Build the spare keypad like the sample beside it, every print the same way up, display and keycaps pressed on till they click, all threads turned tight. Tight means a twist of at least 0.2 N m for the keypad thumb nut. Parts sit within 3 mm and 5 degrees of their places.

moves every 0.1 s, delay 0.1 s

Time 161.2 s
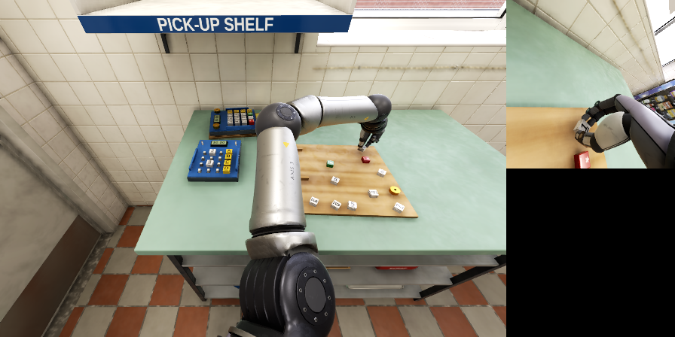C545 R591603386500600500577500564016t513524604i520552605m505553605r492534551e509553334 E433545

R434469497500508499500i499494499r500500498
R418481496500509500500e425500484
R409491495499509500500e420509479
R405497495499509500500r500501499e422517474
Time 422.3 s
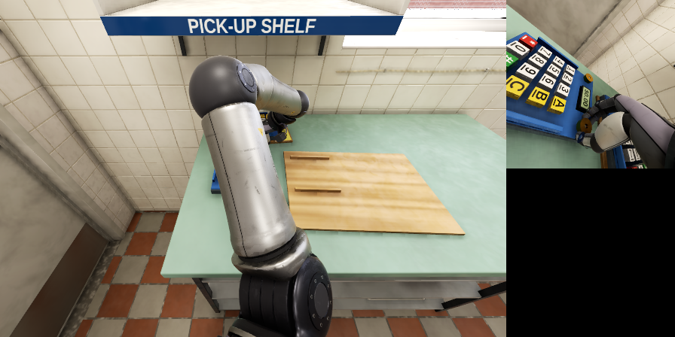C545 R502604379500600500417500556019t512523604i520554606m505554605r492534553e485528314 E433545

R500499499500551500500t503514496i499493498m500495498r500500498e462500475
R500499499501551500500t503511497i499495498m500497499r500500498
R500499499501551500500r500500498
R500499499500551500500t503512497i499494498m499496499r500500498e457515476
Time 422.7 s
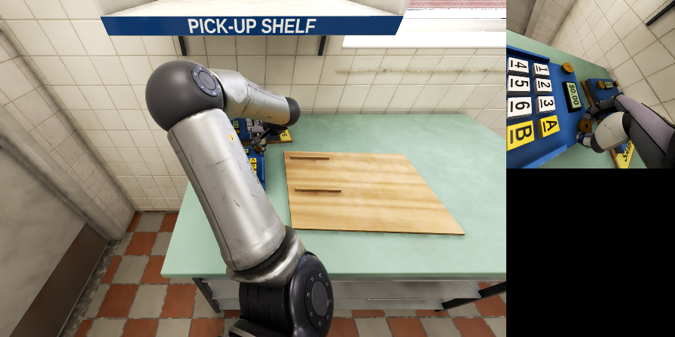C545 R502604379500600500452500588018t511523604i520554605m506554605r492534550e477527308 E433545

R500499499500552500500t504514496i499493498m499495498r500501498
R499499499500552500500t504513497
R499499499501552500500t503510497i499494498m500496498r500501499e457534481
R499499499501551500500t503511497i499493498r500501499
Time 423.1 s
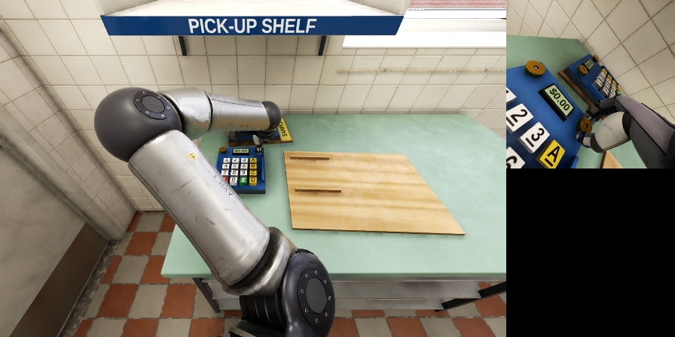C545 R502604379500600499505501600018t512523604i520554605m505554605r492535548e464532301 E433545

R499499499501551500500t503512497i499492498e460553490
R499499499501552500500t503514496i499491498m500494498r500501499
R499498499500552500500i498491497
R499498499500553499500e483557507
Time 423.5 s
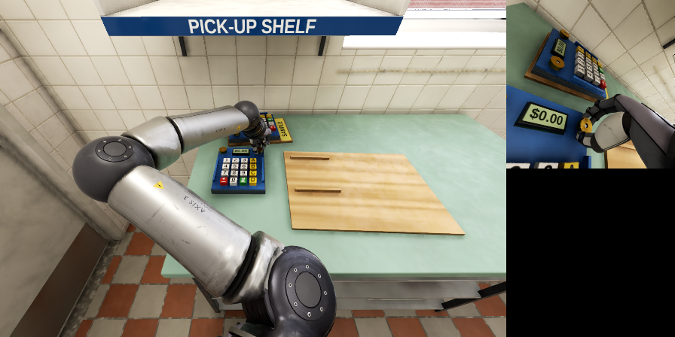C545 R502604379499600500555500583018t512524604i521554606m505554605r492536547e452546297 E433545

R500499499500553499500t504514496
R500499499500553499500e500546520
R500498499500551499500
R500498499500549500500
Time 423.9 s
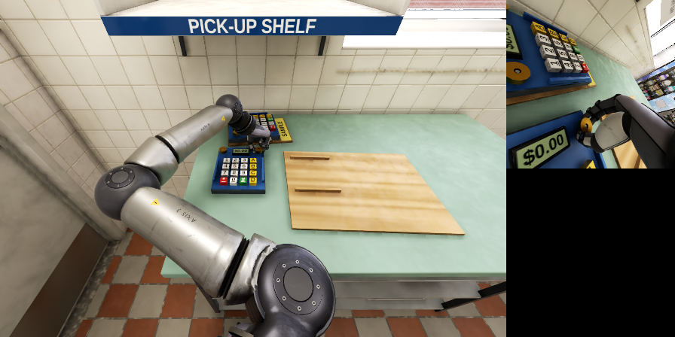C545 R502604379500600500593500536018t511524604i520554605m505554605r492536547e448565301 E433545

R500498499500545500500
R500498499500541500500
R500498499500536500500
R500498499500531500500e517505523
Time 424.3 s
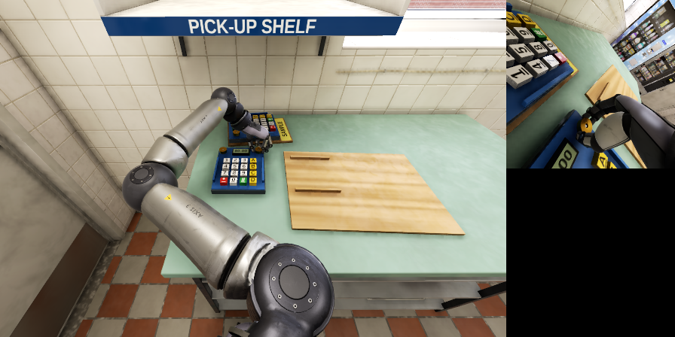C545 R502604379500600500600500496018t512524604i520555605m505554605r492536547e451569307 E433545

R500498499500525500500t505512497i499492498m500495498
R500498499500520500500t505513496i499491498m500494498
R500498499500513500500t504512497m500495498
Rt503513496m500494498
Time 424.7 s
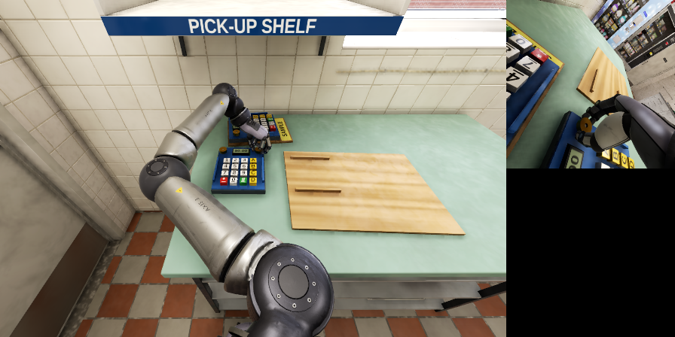C545 R502604379500600500595500470018t513524604i520555606m505554605r492536547e456570313 E433545

Rt503514496i498490497
Rt503512497i498491497m500495498
hold
Rt503508498i499493498m500497499
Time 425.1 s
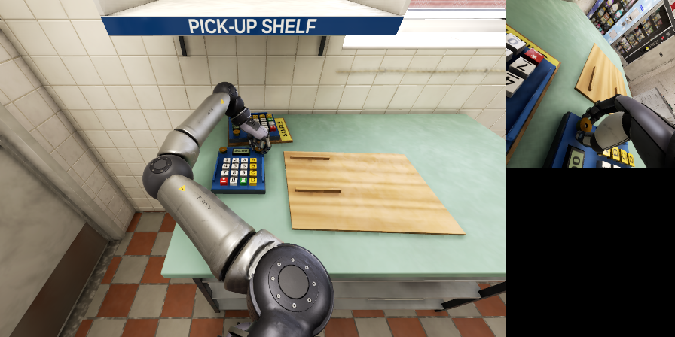C545 R502604379500600500594500466018t512524604i520555606m505554605r492536547e457570314 E433545

Rt503506498i499495498
R500499499500498500500t501502500i500498500m500499500
R500499499501495500500t500499500i500501500m500501500
R499499499501490500500t500498500i500502500m500502500
R499499499501484500500t500497500i500503500m500503500
R500499499501477500500t500496500i500504500m500504500
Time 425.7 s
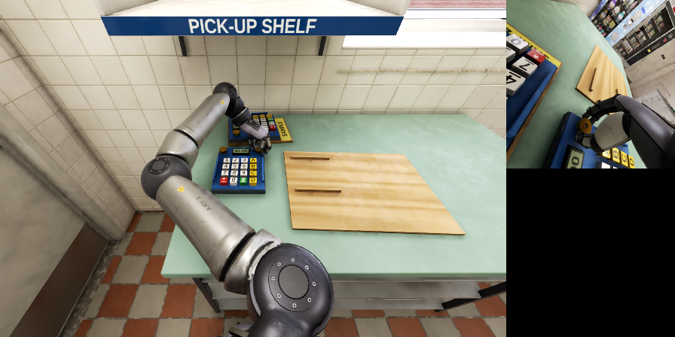C545 R502604379500600501595500470022t512522604i520556606m505556605r492536547e456570313 E433545

R500499499502471500500t500496500i500506500m500506500r500499504e484499479
R500499498502464500500i500504500r500498505
R500499498503458500500m500502500r500498506
R500498498503451500500r500499504e484482470
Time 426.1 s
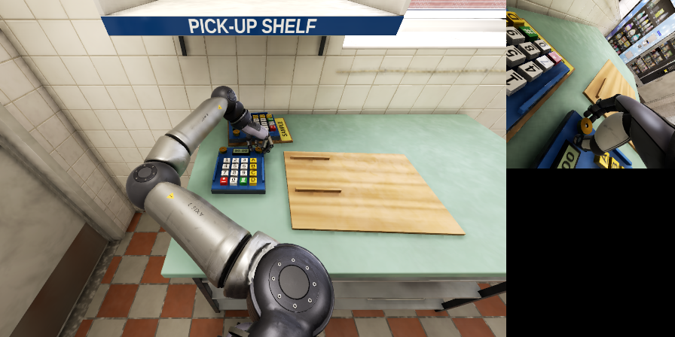C545 R502604379499600502600501503032t512517604i520562606m505562605r492534551e450568305 E433545

R501498498503447500500r500500503
R501498498503444500500r500500502e496460476
R502499498503443500500
R502498499503442500500e519435491
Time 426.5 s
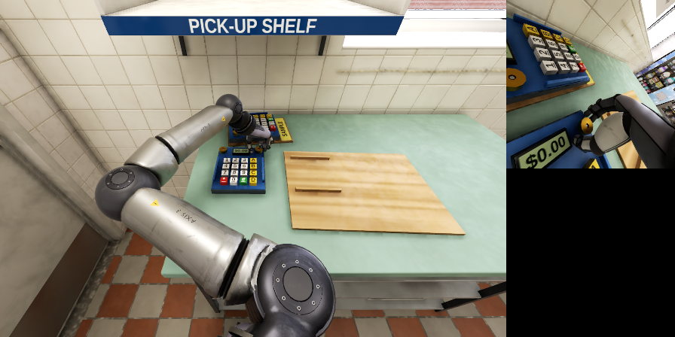C545 R501604379496600504587502549032t512517604i520562606m505562605r492534555e448561299 E433545

R502498499502442500500
R502499499502442499500e542435509
R501499499501442499500
R501499499501441499500e549459521
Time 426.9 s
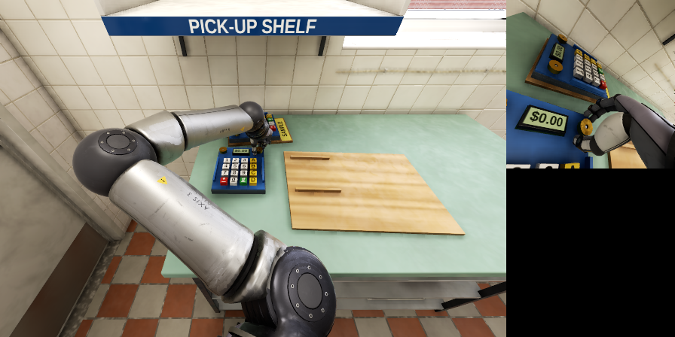C545 R502604379492600502536501593033t512517604i520562606m505562605r492534555e459537299 E433545

R500499500501441499500
R500499500502440499500
R500499500502440498500e546487528
R500499499502440498500
